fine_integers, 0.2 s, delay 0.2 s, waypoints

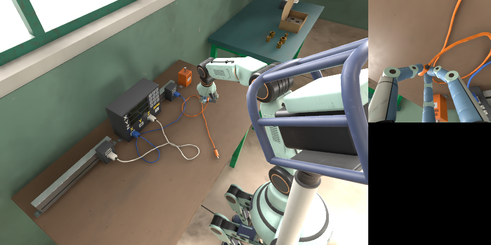R 471 -246 58, 8 -22 -97, 92 39 -1, 6, tips 0 -23 144, 4 0 144, -6 0 145. Base. Camera 92 557 885, 35 -55 -76, -84 -55 1
47107,-24599,5775,16249,24554,-2036,587,0,-2314,14423,361,15,14435,-605,-20,14506,0,0,0

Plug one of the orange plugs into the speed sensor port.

48957,-27265,5473,11985,26200,-1848,2183,0,-585,13642,-2168,-1223,12284,2099,-1186,12285,-57,-53,5
